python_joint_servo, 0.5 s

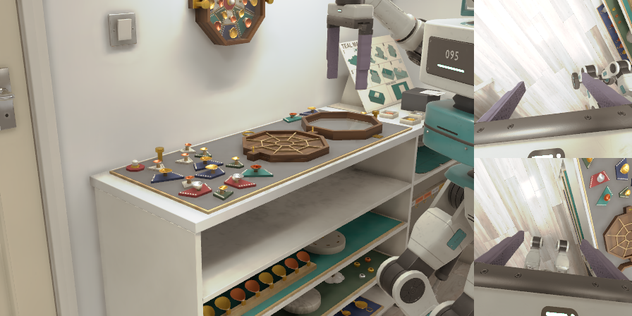R joints 127 5 -99 70 126 -98 65, 442 12 309, 0 0 -100, 0 -100 0, 128. L joints 14 114 3 114 119 -97 23, 319 423 243, 0 0 -100, 0 -100 0, 128. Torso joints 257. Base. Camera 1061 1150 550, -28 -90 -32, -95 30 -1
right.servo_j([2.215, 0.088, -1.722, 1.224, 2.205, -1.711, 1.131])
right.gripper.move(0.128)
left.servo_j([0.252, 1.987, 0.056, 1.990, 2.074, -1.686, 0.407])
left.gripper.move(0.128)
torso.move(0.257)
base.move(0.000, 0.000, 0.000)

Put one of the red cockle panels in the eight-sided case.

right.servo_j([2.215, 0.089, -1.722, 1.225, 2.204, -1.710, 1.132])
left.servo_j([0.252, 1.988, 0.057, 1.991, 2.074, -1.685, 0.408])
base.move(0.007, 0.000, -0.052)
